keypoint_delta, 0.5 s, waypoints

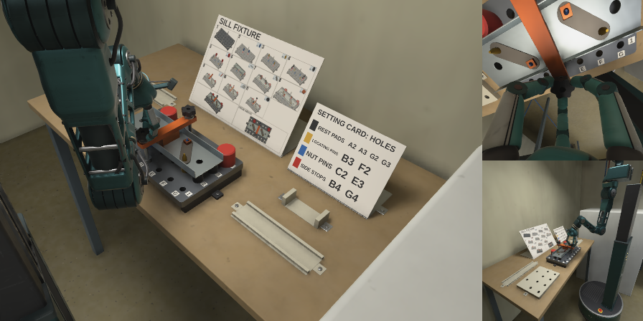R -245 631 837, 1 100 0, -15 0 -99, 32, tips 0 -24 153, 21 12 153, -21 12 153. Base. Camera 776, 1 66 76, 100 -1 0

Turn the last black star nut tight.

R501500499515500471482500530t500518491i480488489m520488488 B500500500
